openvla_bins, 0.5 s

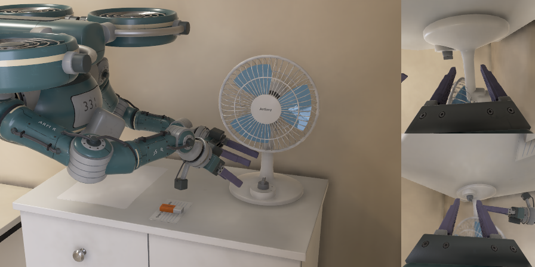R 76 114 1371, 55 44 71, -63 -34 70, 40. L 142 70 1552, 88 37 -30, 41 -29 86, 60. Camera 654, 0 -95 -32

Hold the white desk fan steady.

128 128 128 128 128 128 127 146 132 121 128 131 129 192
